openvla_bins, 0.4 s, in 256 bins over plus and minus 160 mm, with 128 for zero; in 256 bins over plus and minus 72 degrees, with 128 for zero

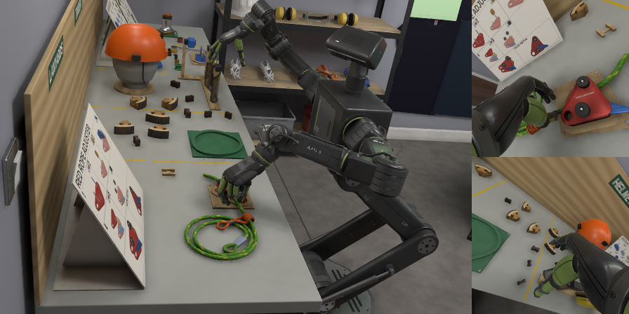R -31 -351 2018, -12 89 43, -99 -7 -13, 96, tips 15 -12 123, 21 106 124, 4 106 125, -13 107 122, -28 104 102. L -6 118 1526, -12 88 46, 93 -7 37, 23, tips 15 -28 124, 23 -66 125, 6 -65 125, -10 -40 65, -22 -40 58. Base. Camera 1659, 12 -89 -44

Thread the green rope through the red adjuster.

128 128 128 128 128 128 255 128 128 128 128 128 128 128 128 128 128 128 128 128 128 128 139 100 102 128 128 128 134 128 140 128 128 117 128 128 117 128 128 128 129 128 128 129 128 128 128
